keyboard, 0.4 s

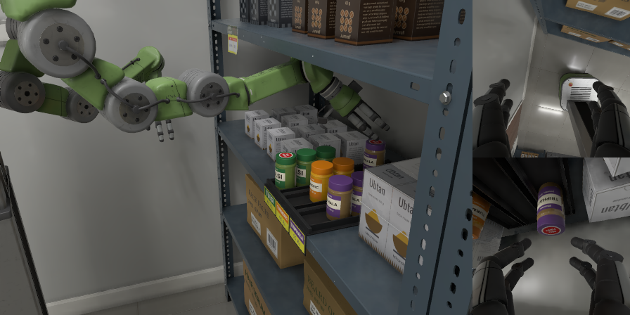R 363 356 1029, 75 65 -5, 7 0 100, 62, tips 18 -39 146, 18 39 147, -18 39 146, -18 -39 147. L -294 459 1361, 0 100 0, 49 0 -87, 126, tips 18 74 147, 18 -74 147, -18 -74 147, -18 74 147. Base. Camera 496, -2 39 92, 100 4 0

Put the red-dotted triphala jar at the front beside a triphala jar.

R> d11 f25 s1 i1 e5 j5 x12 thumb 0 9 -1 index 0 -7 0 middle 0 -8 0 ring 0 8 0
